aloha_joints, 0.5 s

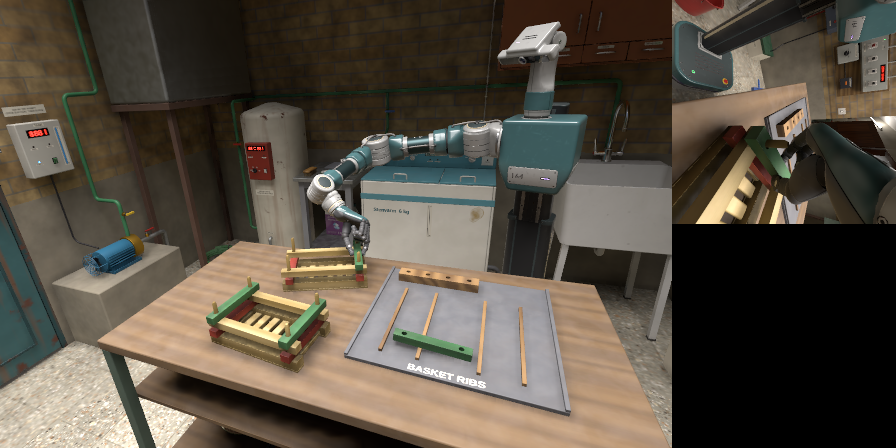R joints 74 71 -85 74 138 -80 -147, 519 -342 942, 46 36 -81, -62 79 0, 8, tips 15 30 124, 16 62 125, 7 44 66, -10 41 59, -20 38 54. Torso joints 707. Base. Camera 1298 237 1427, -71 -60 -38, -62 78 -6
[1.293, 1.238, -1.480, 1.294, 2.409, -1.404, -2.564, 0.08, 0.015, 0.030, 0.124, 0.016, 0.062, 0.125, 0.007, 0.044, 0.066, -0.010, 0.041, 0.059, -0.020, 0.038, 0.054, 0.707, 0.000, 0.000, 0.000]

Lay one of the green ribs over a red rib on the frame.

[1.294, 1.241, -1.479, 1.299, 2.408, -1.405, -2.560, 0.13, 0.015, 0.027, 0.124, 0.016, 0.065, 0.126, 0.007, 0.044, 0.065, -0.010, 0.041, 0.059, -0.021, 0.038, 0.053, 0.707, 0.000, 0.000, 0.000]
